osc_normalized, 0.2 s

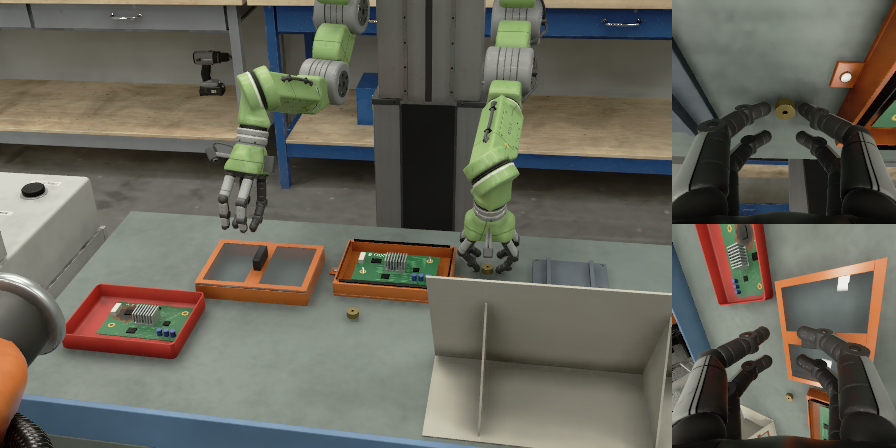R 535 -288 137, 46 -10 -88, -88 10 -47, 29, tips 19 -23 147, 18 22 146, -18 22 146, -18 -22 146. L 423 175 22, -34 0 -94, 0 -100 0, 29, tips 19 22 146, 18 -22 146, -18 -22 146, -18 22 146. Base. Camera 1821 212 917, -84 -20 -50, -21 98 -5

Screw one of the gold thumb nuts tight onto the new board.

[0.000, 0.000, 0.000, 0.000, 0.000, 0.000, 0.54, 0.000, 0.000, 0.000, 0.000, 0.000, 0.000, 0.000, 0.000, 0.000, 0.000, 0.000, 0.000, 0.000, 0.000, 0.000, 0.000, 0.000, 0.000, 0.58, 0.000, -0.014, 0.000, 0.000, 0.015, -0.001, 0.000, 0.017, 0.002, 0.000, -0.015, 0.001, 0.000, 0.000, 0.000]
